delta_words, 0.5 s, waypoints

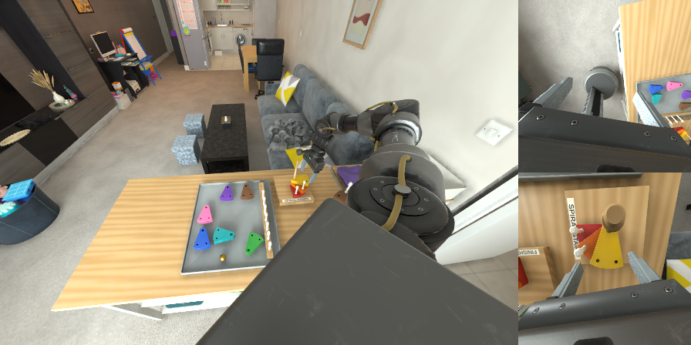R 241 629 614, -17 98 -5, -30 0 95, 82. L -495 325 -10, 0 100 0, 32 0 95, 110. Base. Head -45 45. Camera 754, 0 71 71, 100 0 0

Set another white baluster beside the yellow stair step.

R left 28 up 117 near 11 tipaway 0 L near 1 tipaway 0 B500500500
